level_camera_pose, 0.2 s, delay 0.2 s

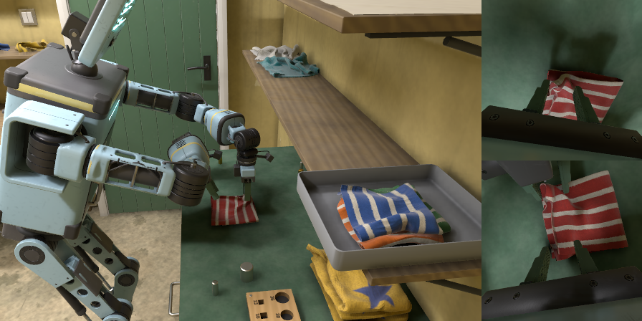R -91 747 1163, 45 89 -1, 10 -6 -99, 42. L 22 760 1172, 0 100 -9, 9 -9 -99, 42. Base. Camera 1600, 0 47 88, 100 0 0
R477687541545589499510494401042 L505690543500600491509491401042 B500500500

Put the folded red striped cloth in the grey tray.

R477680541544589505510500401047 L505683545500600498509498400042
